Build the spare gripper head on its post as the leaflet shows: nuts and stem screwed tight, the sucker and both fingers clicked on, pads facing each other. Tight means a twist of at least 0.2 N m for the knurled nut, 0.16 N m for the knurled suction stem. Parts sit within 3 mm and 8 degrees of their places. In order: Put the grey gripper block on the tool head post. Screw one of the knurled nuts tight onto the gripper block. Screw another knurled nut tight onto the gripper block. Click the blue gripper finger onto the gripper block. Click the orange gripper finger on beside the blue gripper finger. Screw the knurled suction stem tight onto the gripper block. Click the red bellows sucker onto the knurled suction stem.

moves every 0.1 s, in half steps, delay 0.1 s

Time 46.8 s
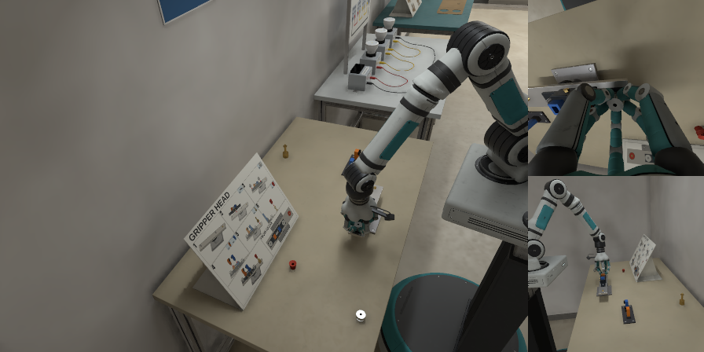C540 R558728452509598517401507512021t500482646i516494645m510515645r489516646l481495647e614586452

R504498501510606519500
R504498501511606517500
R503498503511604517500
R503498503511604517500m493488493r508486491l515506491
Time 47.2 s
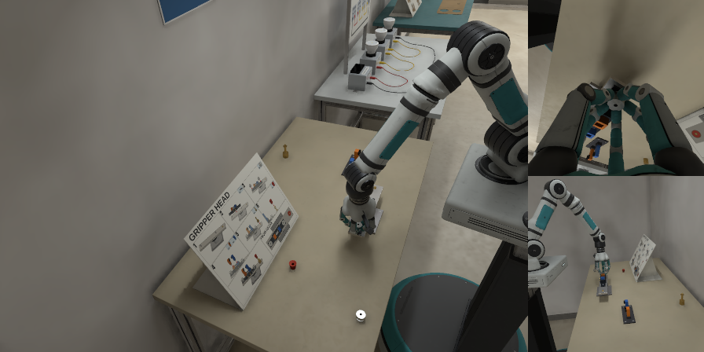C540 R558728452509598516439492579021t500482646i517494645m511516646r489516647l482495647e614586453

R503498503511606517500
R504498501511606517500
R504498501511604517500
R503498503511604517500
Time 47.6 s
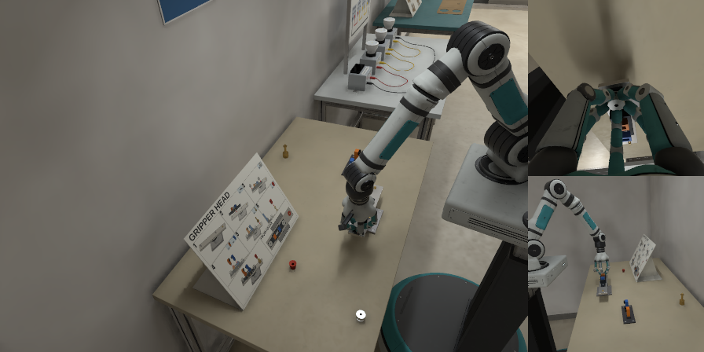C540 R557728452509598516515483597022t500483645i517494645m511516647r490517647l482496646e614586453

R503498503511604517500i490505495m491488492r507484491l514505492
R504498501511604517500i491505495m492488492r507485491l513505492
R506496502508578512500t500505498i495502498m496494497r503493496l506502497
R506492502504536506500t500499500i499500500m500499500r499500500l500500501
